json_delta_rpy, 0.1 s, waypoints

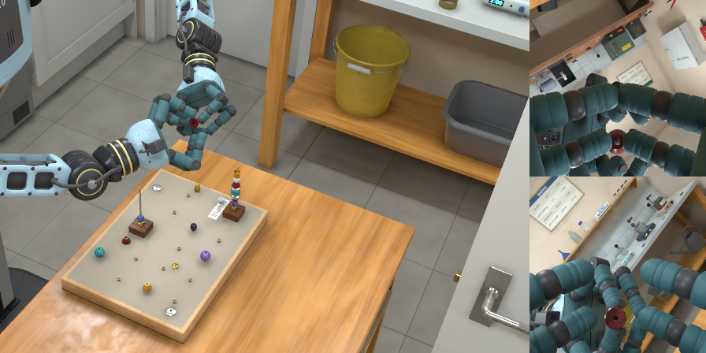R 590 -24 1259, 50 86 11, 61 -26 -75, 26, tips 19 -21 109, 19 21 109, -19 22 109, -19 -22 109. L 581 -3 1214, 49 -83 -26, 79 30 54, 0, tips 19 7 108, 19 -7 108, -19 -12 109, -19 11 109. Base. Camera 1072 -954 2086, -27 70 -67, 90 42 8

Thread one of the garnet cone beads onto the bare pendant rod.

{"right": {"position": {"x": -2.2, "y": 20.4, "z": -7.0}, "grip": 0.23, "thumb": {"thumb_x": 0.0, "thumb_y": 0.0, "thumb_z": -0.1}, "index": {"index_x": 0.0, "index_y": 0.0, "index_z": -0.1}, "middle": {"middle_x": 0.0, "middle_y": 0.0, "middle_z": -0.1}, "ring": {"ring_x": 0.0, "ring_y": 0.0, "ring_z": -0.1}}, "left": {"position": {"x": 0.1, "y": 0.1, "z": 0.1}, "rotation": {"roll": 0.4, "pitch": -0.7, "yaw": -0.4}, "thumb": {"thumb_x": 0.0, "thumb_y": 0.1, "thumb_z": -0.9}, "index": {"index_x": 0.0, "index_y": 1.7, "index_z": -1.3}, "middle": {"middle_x": 0.0, "middle_y": 2.7, "middle_z": -1.0}, "ring": {"ring_x": 0.0, "ring_y": -2.2, "ring_z": -1.2}}, "base": {"forward": 0.0, "left": 0.1, "turn_left": 0.0}}
